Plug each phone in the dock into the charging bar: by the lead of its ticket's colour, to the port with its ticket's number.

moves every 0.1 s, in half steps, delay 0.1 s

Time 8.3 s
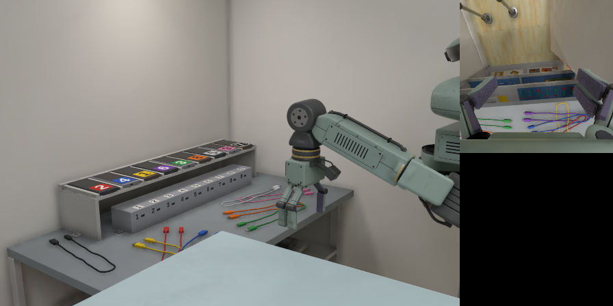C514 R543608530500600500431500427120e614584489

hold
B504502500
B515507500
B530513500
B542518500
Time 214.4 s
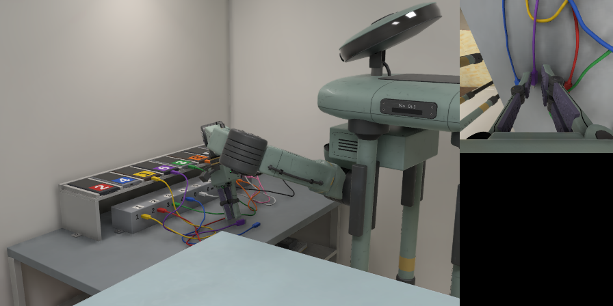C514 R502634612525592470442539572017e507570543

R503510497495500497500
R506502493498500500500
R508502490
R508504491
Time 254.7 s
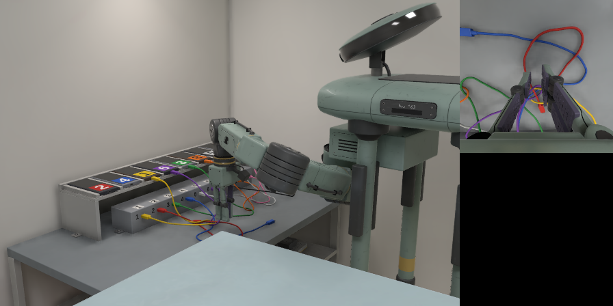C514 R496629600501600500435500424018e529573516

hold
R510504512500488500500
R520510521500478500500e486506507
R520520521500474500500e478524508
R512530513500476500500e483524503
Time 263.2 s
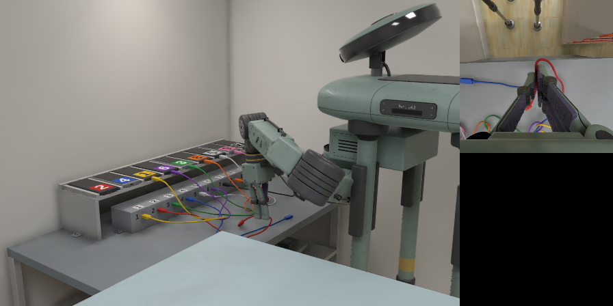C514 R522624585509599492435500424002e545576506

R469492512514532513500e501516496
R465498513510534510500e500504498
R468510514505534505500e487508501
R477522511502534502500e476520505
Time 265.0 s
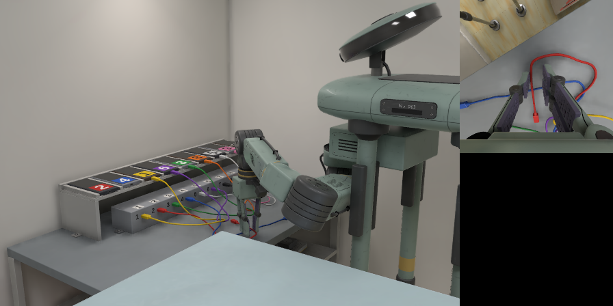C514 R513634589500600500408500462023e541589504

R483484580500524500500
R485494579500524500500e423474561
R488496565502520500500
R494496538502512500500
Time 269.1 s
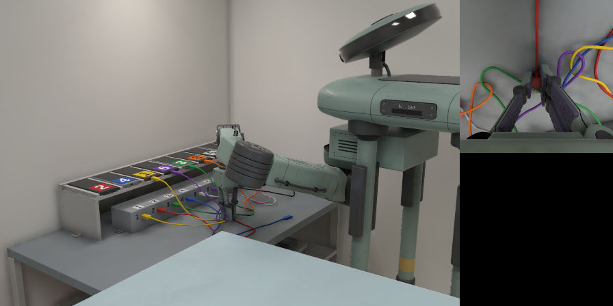C514 R499638623500600500420500440012e511575533

R531474451
R533448442500496500500
R523426441500494500500e558478451
R500424433500492500500e561482452
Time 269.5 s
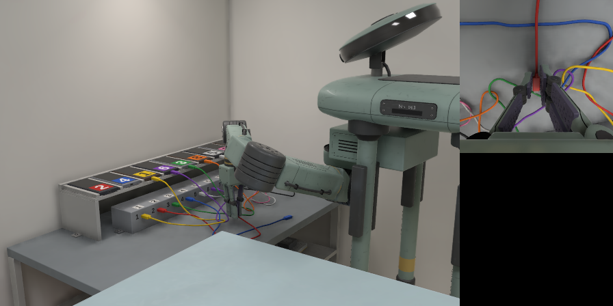C514 R505629613499600500421500439012e522573522

R477436424498492498500e557494455
R452450418498492498500e547508461
R436462419498492500500e535512471
R425472429498492500500e518508483
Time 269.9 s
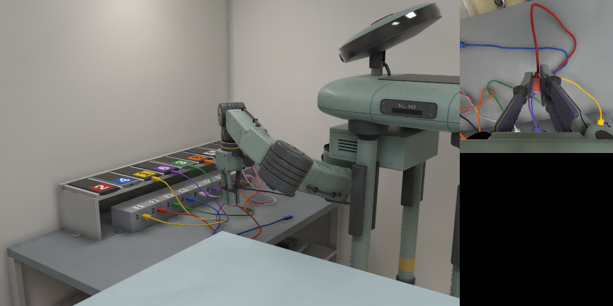C514 R498617596500600501425501434012e532574513

R414476433498492500500e506506493
R407480439500492502500e493504503
R403482447500492502500e483500511
R401482458498492502500e471494522
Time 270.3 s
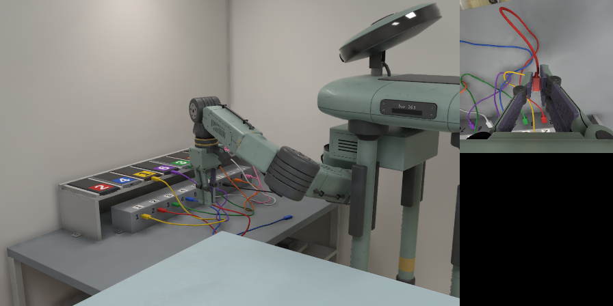C514 R482612584501600501428501430012e533575512

R396484472498492502500e460492534
R392486489500492502500e447492546
R389488505500492502500e438492558
R390490515497492503500e436490568
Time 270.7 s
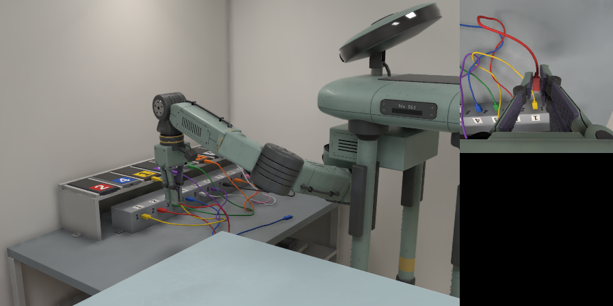C514 R457608577502600501433502426012e520574523

R391490522497490503500e434492580
R394492528499492504500e436496587
R396494535499492504500e439498595
R416500537e451498588
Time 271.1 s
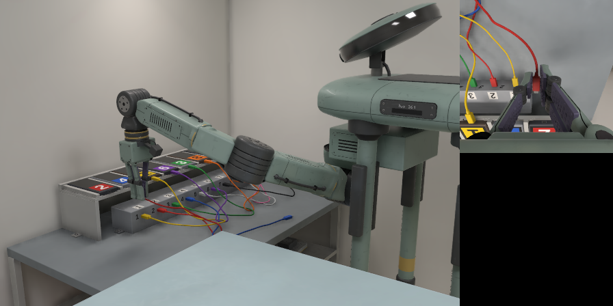C514 R434606582501600501438502422012e506573542

R439504538
R466502523
hold
R498500502
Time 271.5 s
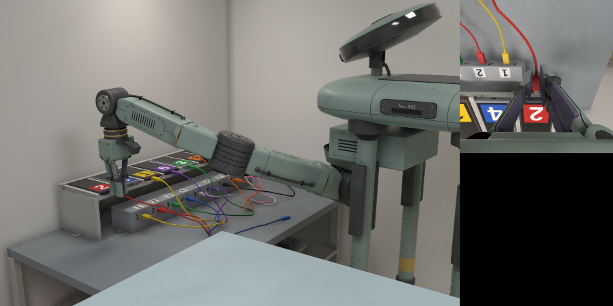C514 R423606588501600500439501421012e501573552

hold
hold
hold
R495500505
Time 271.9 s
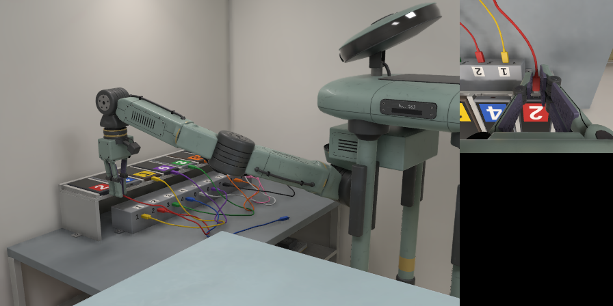C514 R423606588500600500439500421012e501573552

R490500510500498500500
R487502512
R490500508
R491500506
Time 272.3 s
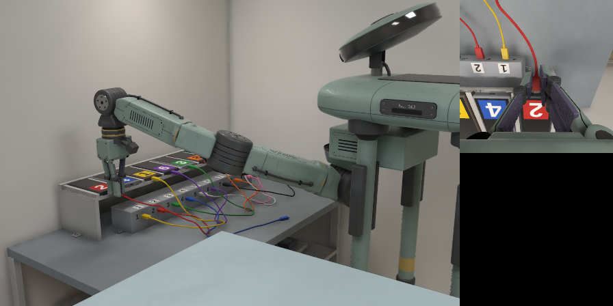C514 R421606590500600500440500420012e500573555

R491500506
R490500508
R488500510
hold
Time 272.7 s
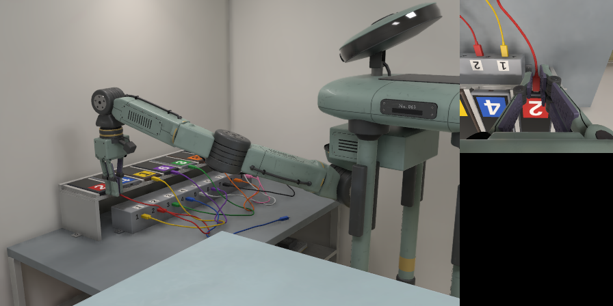C514 R419606591501600500440500420012e498574560

hold
R500500500
R507500495
R509500496
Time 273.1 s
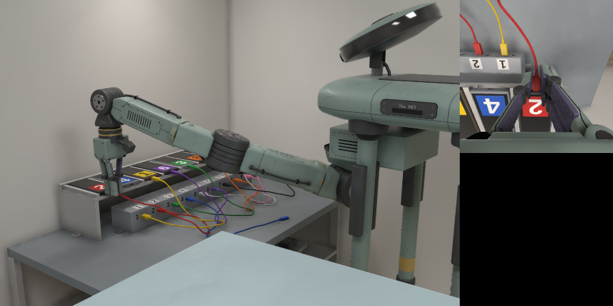C514 R419606591500600500440500420012e499574558

hold
hold
R500500500500500500500
hold
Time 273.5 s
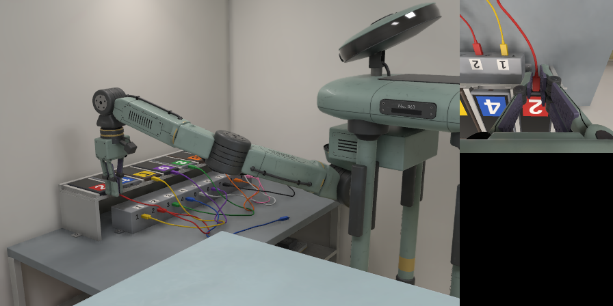C514 R420606591499600500440500420012e499574557

hold
hold
R500500500500500500510
hold
hold
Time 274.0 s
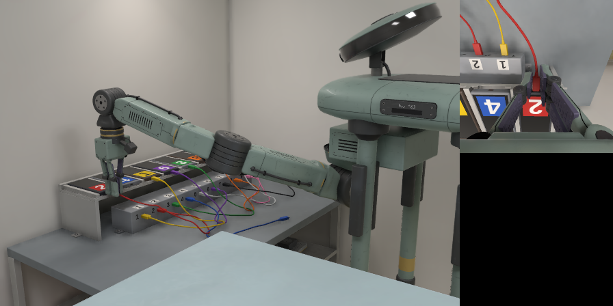C514 R420606591499600501440500420013e499574557

hold
hold
hold
R510476492498500498500
R517456485
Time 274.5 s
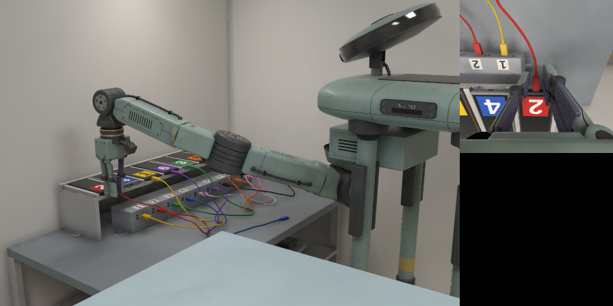C514 R420606591499600501440500420022e499574557

R525450481
R525458479
R515476487
hold
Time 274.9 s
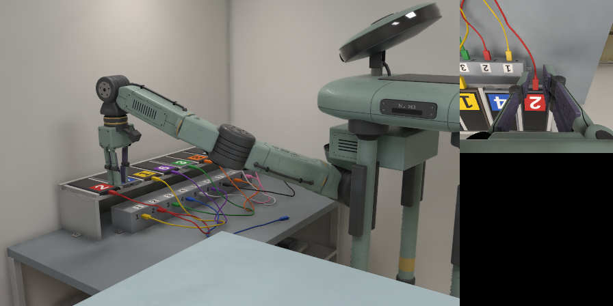C514 R424597587500600500440500420022e502569555

hold
hold
B499500500
B491502500
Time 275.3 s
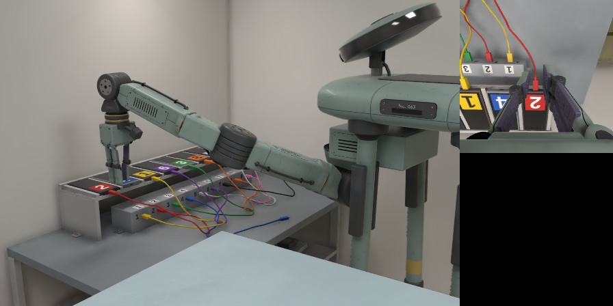C514 R425596586500600500440500420022e502569554

B477505499
B466506499
B465506500
B476504500
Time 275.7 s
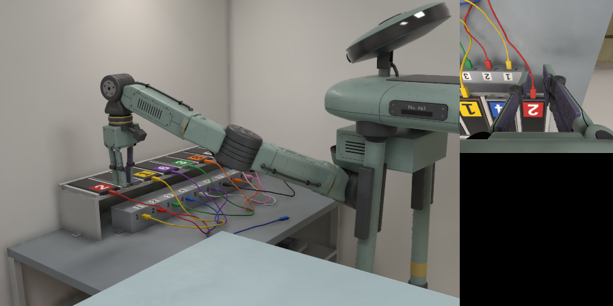C514 R430596580500600500440500420022e507569547

hold
hold
hold
hold
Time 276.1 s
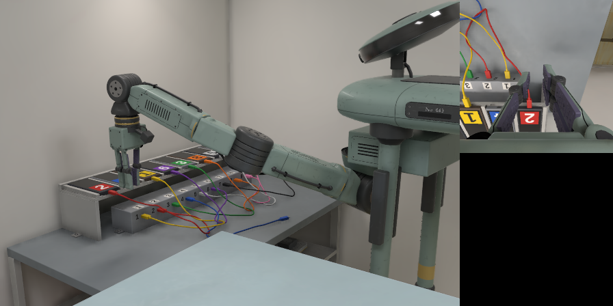C514 R434596575500600500440500420022e511569542

hold
hold
R526508512500508500504
R553516521500516500500
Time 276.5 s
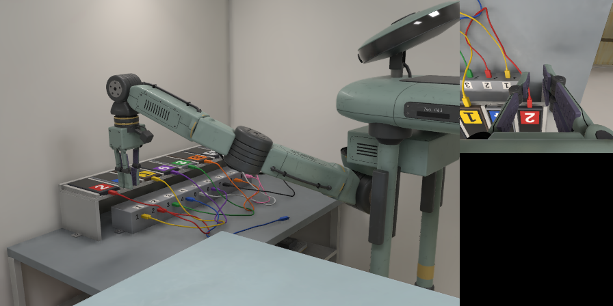C514 R434596575500600500439500421022e512569540

R566518526500526500500
R571520530500534500500e524512446
R573522530500538498500e522510454
R573522530500540498500e519512461
